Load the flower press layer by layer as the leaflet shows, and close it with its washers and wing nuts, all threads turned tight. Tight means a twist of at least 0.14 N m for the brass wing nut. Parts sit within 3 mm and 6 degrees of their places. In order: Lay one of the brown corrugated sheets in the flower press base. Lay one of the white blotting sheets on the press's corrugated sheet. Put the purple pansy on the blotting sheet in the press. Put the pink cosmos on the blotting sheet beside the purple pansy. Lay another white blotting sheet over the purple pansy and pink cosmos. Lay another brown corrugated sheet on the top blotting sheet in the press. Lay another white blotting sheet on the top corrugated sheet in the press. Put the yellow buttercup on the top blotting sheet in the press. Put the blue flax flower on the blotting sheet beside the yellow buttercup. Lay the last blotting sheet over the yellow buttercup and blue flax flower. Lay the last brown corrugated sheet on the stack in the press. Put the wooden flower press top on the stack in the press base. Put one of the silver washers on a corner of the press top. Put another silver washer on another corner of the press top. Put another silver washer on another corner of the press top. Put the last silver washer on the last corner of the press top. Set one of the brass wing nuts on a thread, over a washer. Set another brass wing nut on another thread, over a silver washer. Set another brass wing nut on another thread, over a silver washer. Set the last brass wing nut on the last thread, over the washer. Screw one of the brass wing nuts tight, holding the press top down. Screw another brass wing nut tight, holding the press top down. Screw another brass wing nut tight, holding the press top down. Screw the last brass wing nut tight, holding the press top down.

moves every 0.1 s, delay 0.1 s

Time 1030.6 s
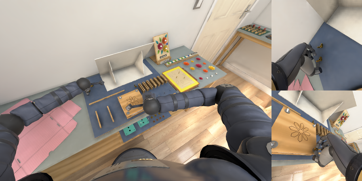C553 R517642331513599507493494600002t518534606i519556608m507545563r490542556l478542551e593586310 L409652363475597494539505408013t517473607i517434608m506456574r490460566l478461559e386587277 E492553

R501498500t500496501i500503500 L500509500t500498500i500505500
R501496500t500496501i500504500 L500507500i500505500
R500493500t499493500i499510500m500499503r500499502l500499501 L500505500t500498500i500505500
R500486500t499493499i498511499m500499507r501497503l501498505e499492504 L500503499t500497500i500505500
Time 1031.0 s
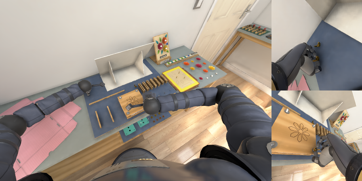C553 R517641331513599507493494600010t518528608i519562609m507545564r490542557l478542551e593585310 L408655363475597494539505408006t517470607i518440608m506456574r490460566l478461559e387589277 E492553

R500478501499499500500t499497499i498507499m500498507r500499506l500499503e501487506 Lt501496500i501505500
R501466505499493500500m500500506r500499504l501499505e510478505 Lt501496500i501505500
R502459511498485501500m500500504r500500503l501499504e521470500 L500500500t500500499i500501499
R506464523496477503500m500501503r500500502e532463491 L500495500t500497498i500503498m500500499r500500498l501500499
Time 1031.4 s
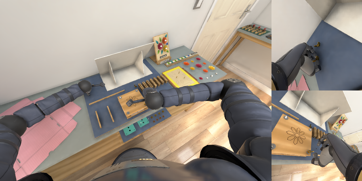C553 R518630332513599507486495599016t517525607i517569608m507543571r490540562l478540556e595580312 L409655363475597495539505408002t517467607i519443608m506456574r490460566l478461559e387589277 E492553

R509473533495472503500r500500502l500500502e538465484 L501487499t501494496i501506496m500500497r500500497l501500497
R511480540495469504500r500500502l500500502 L505475499t501495498i501505498r500500497
R510485541495469505500r500500502 L513470496t500499500i500503499m500500497r500500497l501500497e496489503
R509495536496471505500m500500501r500500502 L531476491500501500500m500500497r500500497e502494507
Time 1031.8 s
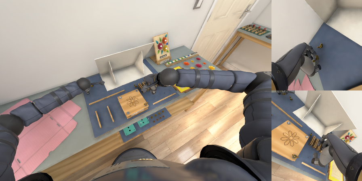C553 R521619346507600503447501585017t517525607i517569608m507544573r490540565l479539559e608566307 L410648363475597495539505408001t518466606i519443608m507456571r490460563l479461557e386588277 E492553

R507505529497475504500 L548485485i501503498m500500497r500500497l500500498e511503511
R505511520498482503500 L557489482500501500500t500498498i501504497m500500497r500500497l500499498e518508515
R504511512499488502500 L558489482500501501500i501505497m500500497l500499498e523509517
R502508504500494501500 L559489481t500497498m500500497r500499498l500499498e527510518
